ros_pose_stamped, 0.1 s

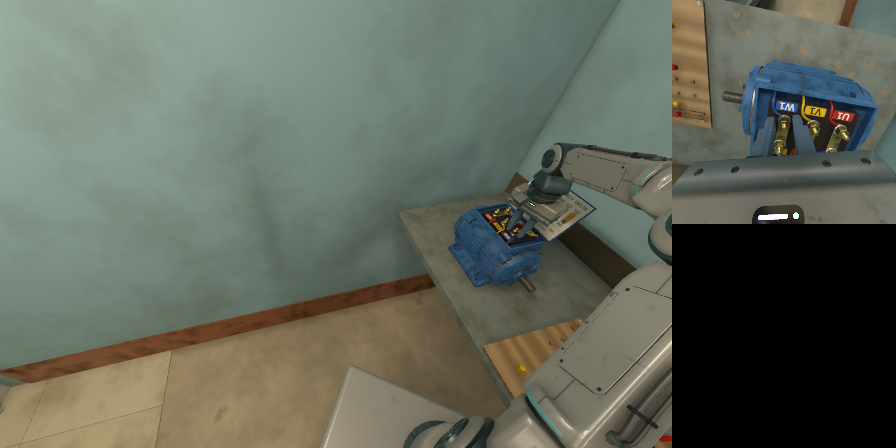R 647 -99 208, 0 -1 -100, 62 79 -1, 22. Base. Camera -2 181 751, 64 26 -73, 38 -92 0
pose: {position: {x: 0.6472, y: -0.0985, z: 0.2083}, orientation: {x: 0.328, y: 0.945, z: -0.005, w: 0.001}}
gripper: {position: 0.0223}
base: {forward: 0.0000, left: 0.0000, turn_left: 0.000}

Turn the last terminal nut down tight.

pose: {position: {x: 0.6473, y: -0.0986, z: 0.2092}, orientation: {x: 0.098, y: 0.995, z: -0.002, w: 0.000}}
gripper: {position: 0.0003}
